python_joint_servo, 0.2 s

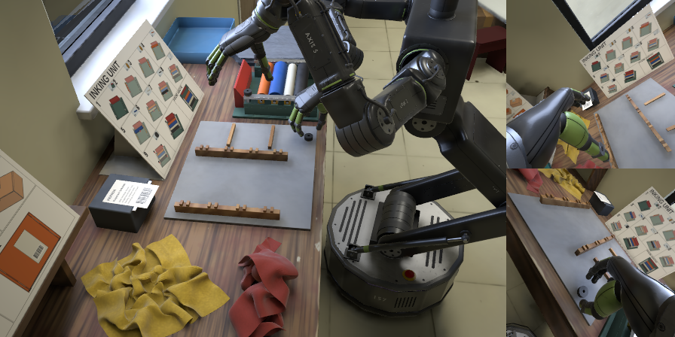R joints 95 -15 -92 102 57 -79 84, 299 231 51, 0 0 -100, 79 62 0, 41, tips 15 19 124, 24 75 125, 6 75 125, -10 40 66, -22 39 59. L joints 127 75 -76 97 83 -107 32, 401 447 329, 1 0 -100, -97 -25 -1, 96, tips 15 12 123, 21 -106 124, 4 -106 125, -13 -107 122, -28 -104 102. Torso joints 285. Base. Camera 54 1219 829, 29 -68 -67, -93 -36 -5
right.servo_j([1.663, -0.263, -1.612, 1.782, 0.999, -1.387, 1.465])
right.gripper.move(0.041)
right.move_thumb(0.015, 0.019, 0.124)
right.move_index(0.024, 0.075, 0.125)
right.move_middle(0.006, 0.075, 0.125)
right.move_ring(-0.010, 0.040, 0.066)
right.move_little(-0.022, 0.039, 0.059)
left.servo_j([2.209, 1.307, -1.326, 1.694, 1.450, -1.870, 0.551])
left.gripper.move(0.096)
left.move_thumb(0.015, 0.012, 0.123)
left.move_index(0.021, -0.106, 0.124)
left.move_middle(0.004, -0.106, 0.125)
left.move_ring(-0.013, -0.107, 0.122)
left.move_little(-0.028, -0.104, 0.102)
torso.move(0.285)
base.move(0.000, 0.000, 0.000)

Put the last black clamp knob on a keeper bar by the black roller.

right.servo_j([1.589, -0.260, -1.606, 1.782, 0.938, -1.419, 1.443])
right.gripper.move(0.033)
right.move_thumb(0.015, 0.023, 0.124)
right.move_index(0.024, 0.071, 0.125)
right.move_middle(0.006, 0.070, 0.125)
right.move_ring(-0.010, 0.040, 0.065)
